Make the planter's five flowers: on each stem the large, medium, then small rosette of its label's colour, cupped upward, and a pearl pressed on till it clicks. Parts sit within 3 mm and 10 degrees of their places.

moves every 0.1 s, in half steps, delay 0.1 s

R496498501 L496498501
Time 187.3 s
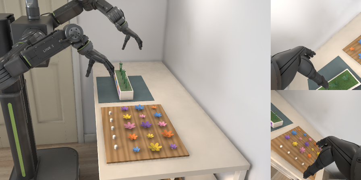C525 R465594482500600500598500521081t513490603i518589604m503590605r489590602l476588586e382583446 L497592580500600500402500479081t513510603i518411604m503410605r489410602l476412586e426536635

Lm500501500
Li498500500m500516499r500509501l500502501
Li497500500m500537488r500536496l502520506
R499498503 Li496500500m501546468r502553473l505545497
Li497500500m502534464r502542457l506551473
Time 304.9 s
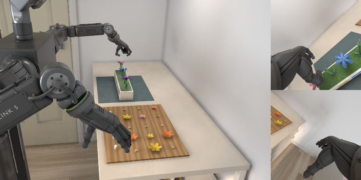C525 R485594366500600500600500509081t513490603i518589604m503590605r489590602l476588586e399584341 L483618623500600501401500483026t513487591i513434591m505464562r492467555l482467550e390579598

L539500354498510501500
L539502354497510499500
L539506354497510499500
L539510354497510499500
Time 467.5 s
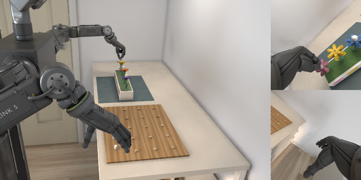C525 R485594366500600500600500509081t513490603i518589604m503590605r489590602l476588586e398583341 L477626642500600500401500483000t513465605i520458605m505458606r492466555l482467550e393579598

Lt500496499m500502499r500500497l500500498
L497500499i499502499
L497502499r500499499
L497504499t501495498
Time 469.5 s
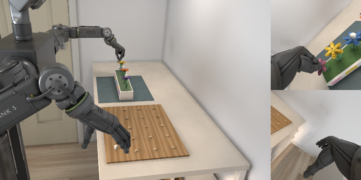C525 R484594366500600500600500509081t513490603i518589604m503590605r489590602l476588586e398583341 L477628641500600500401500483000t513467605i519462604m504466602r492465549l482466545e393579598

L500484500t501489497i499503499m500499501
Lt500491497i499503499m501498501r499500500
L500494500t500496499i499500500m501496502r500501503l500501502
Lt500497499i499500500m501496502r500501504l501502504
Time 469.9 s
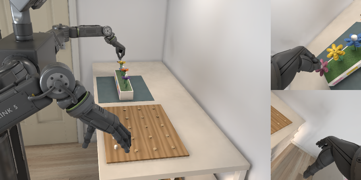C525 R485594366500600500600500509081t513490603i518589604m503590605r489590602l476588586e399583341 L477626642500600500401500483000t513465605i520460605m504464603r492464547l482465543e393579598

Lt499496498m500497501r500501504
Lt499495498i499502499r500501503l500501503
Lt500492497i499504498m500499500l500500501
Lt500490496i499505498m500501500r500500499l500499499
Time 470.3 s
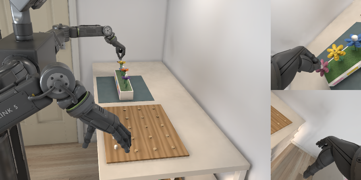C525 R485594366500600500600500509081t513490603i518589604m503590605r489590602l476588586e399583341 L477626642500600500401500483000t513465604i520458605m505462603r492466552l482467547e393579598

Lt500492497i499502499m500498501
Lt500502499i501492501m500491502r500500501l500500501
Lt499511500i501486501m500483503l501501502
Lt499513500i501489500m500483503r500500503l501501503
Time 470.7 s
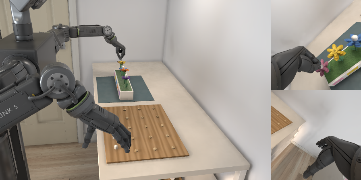C525 R485594366500600500600500509081t513490603i518589604m503590605r489590602l476588586e399583341 L477626642500600500401500483000t513466604i520457606m505458603r492466553l482467547e393579598

Li501487500l500500501
Lt500505500i500494499l500500501
Lm501499500r500500501
hold
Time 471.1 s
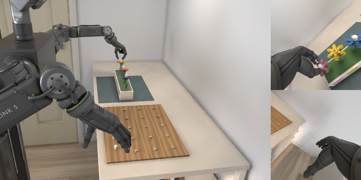C525 R485594366500600500600500509081t513490603i518589604m503590605r489590602l476588586e398583341 L477626642500600500401500483020t512477604i521444606m505444606r492466555l482467549e393579598

hold
L497500499
L497502499t500499500
L497506499
L497510499
L498512501
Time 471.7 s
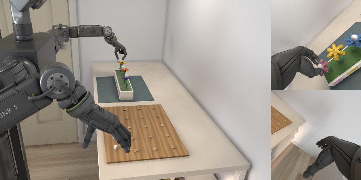C525 R485594366500600500600500509081t513490603i518589604m503590605r489590602l476588586e398583341 L477627642500600500401500483020t512477604i520444605m506444606r492466555l482467550e393579598

L500512500
L500512500
hold
L497504499
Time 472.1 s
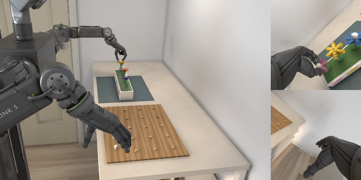C525 R485594366500600500600500509081t513490603i518589604m503590605r489590602l476588586e398583341 L477629642500600500401500483020t512477604i520444605m506444606r492466555l482467550e393579598

hold
hold
Lt500498500i500502500m500504499
Lt500496500i500504500m500506499
Lm500505500
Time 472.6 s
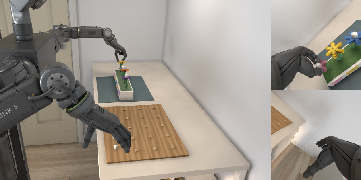C525 R485594366500600500600500509081t513490603i518589604m503590605r489590602l476588586e398583341 L477629642500600500401500483017t513476604i520445605m506447605r492466555l482467550e393579598

Lt500496500i500504500m500504500
Lt500497500i500504500m500499500
Lt500497500i500504500
Lt500499500i499500500m499502500
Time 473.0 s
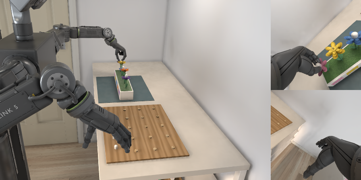C525 R485594366500600500600500509081t513490603i518589604m503590605r489590602l476588586e398583341 L477629642500600500401500483010t513472604i521450605m506448605r492466555l482467550e393579598

Lr500500499
Lm500503499l500500499
L497498499i500501499m500502499r500500498
L497496499
L497494499i500501500
L497492499
Ll500500499
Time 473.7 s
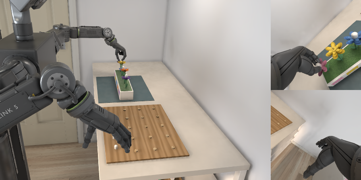C525 R485594366500600500600500509081t513490603i518589604m503590605r489590602l476588586e398583341 L477629642500600500401500483010t513472604i520449605m505449606r492466553l482467549e393579598

hold
hold
L497496499
L497492499t500500499i500499500m500501500
L497484497t500503500i500497500m500498500r500500501l501500501
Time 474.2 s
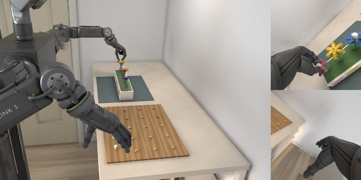C525 R485594366500600500600500509081t513490603i518589604m503590605r489590602l476588586e398583341 L477628642500600500401500483010t513472604i520449605m505449606r492466553l482467548e393579598

L499470490t500507500i500494500m500494500r500500502
L499458477i500494500m500493500l500500502
L499452454t500505500
L501454428500502500500l500500501
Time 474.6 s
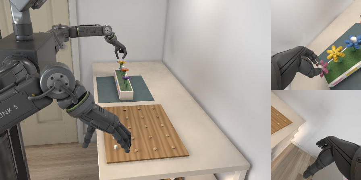C525 R485594366500600500600500509081t513490603i518589604m503590605r489590602l476588586e398583341 L477624640500600500401500483022t512477604i520443605m505443606r492466555l482467550e392579598

L502462400500504500500
L501474377500506500500e457524491
L500484363500510500500
L501492354500512500500
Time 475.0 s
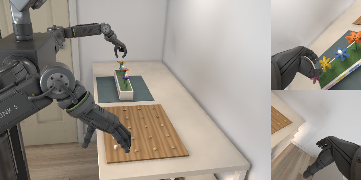C525 R485594366500600500600500509081t513490603i518589604m503590605r489590602l476588586e399583341 L478619625500600501401500485024t512479604i520442605m505442606r492466555l482467550e386581597

L503496351498514501500
L504500349498514501500
L504500349498514501500e497504499
L502504349498514501500
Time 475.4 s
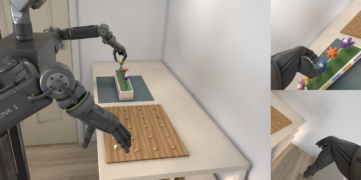C525 R485594366500600500600500509081t513490603i518589604m503590605r489590602l476588586e399583341 L478618601500600501400500492024t512479604i520442605m505442606r492466555l482467550e382583596

L502506349497514499500
L503512351497516499500
L503518351496516501500
L503524351496516501500
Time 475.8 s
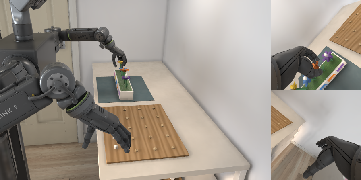C525 R485594366500600500600500509081t513490603i518589604m503590605r489590602l476588586e399583341 L479619578500600501400500499024t512479604i520442605m505442606r492466555l482467550e383583597

L503530351498514501500
L503534353498514501500
L501538354498514501500
L502540356498516501500
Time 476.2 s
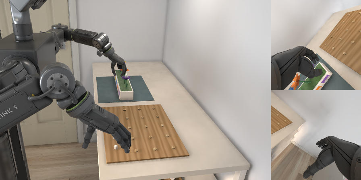C525 R485594366500600500600500509081t513490603i518589604m503590605r489590602l476588586e399583341 L480624555500600501400500507024t512479604i520442605m505442606r492466555l482467550e392579598

L500542356498516501500e628462491
L500540356497514499500e643464479
L502540356497514499500e655466466
L501540358497514499500e662478447
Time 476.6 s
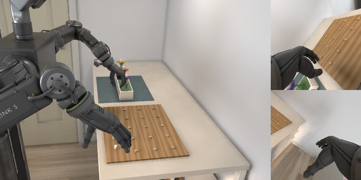C525 R485594366500600500600500509081t513490603i518589604m503590605r489590602l476588586e398582341 L480630532500600501401500515024t512479604i520442605m505442606r492466555l482467550e412573597

L503540358498514501500
L501540358498514501500
L501540358498514501500
L501540358497514499500e639522387
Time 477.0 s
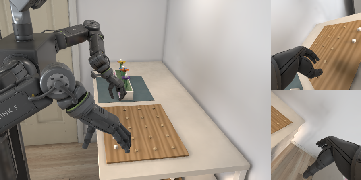C525 R485594366500600500600500509081t513490603i518589604m503590605r489590602l476588586e398583341 L481637509499600501403499522024t512479604i520442605m505442606r492466555l482467550e438571587

L501540358497512499500
L501540360499510498500
L501540367499508498500e596528364
L501540379e578518368
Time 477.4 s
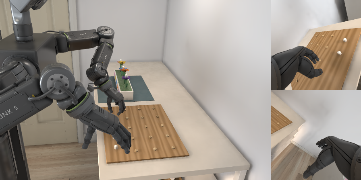C525 R485594366500600500600500509081t513490603i518589604m503590605r489590602l476588586e399583341 L481644486500600501404499529024t512479604i520442605m505442606r492466555l482467550e459575568

L500538401e558510383
L499534422498502501500e540504406
L500526449e524500435
L501518470e514496455
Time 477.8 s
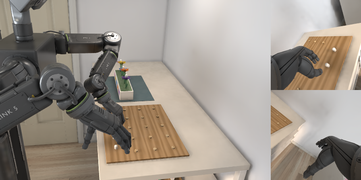C525 R485594366500600500600500509081t513490603i518589604m503590605r489590602l476588586e398583341 L481650470500600500405499531024t512479604i520442605m505442606r492466555l482467550e470578549

L500510487e507494478
Le504494486
hold
hold
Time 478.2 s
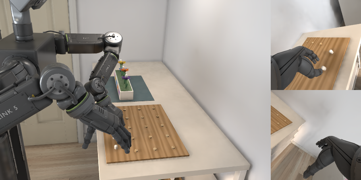C525 R485594366500600500600500509081t513490603i518589604m503590605r489590602l476588586e398583341 L481652467499600500405499531024t512479604i520442605m505442606r492466555l482467550e472577543

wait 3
L497500505
hold
L497500505
hold
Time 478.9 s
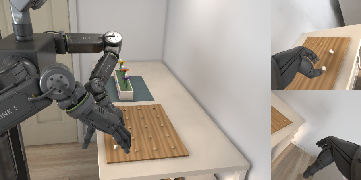C525 R485594366500600500600500509081t513490603i518589604m503590605r489590602l476588586e398583341 L481652467499600500405499531024t512479604i520442605m505442606r492466555l482467550e472577543

hold
hold
L497512503t500499500i500501500m500501499
L497524503
L497538503
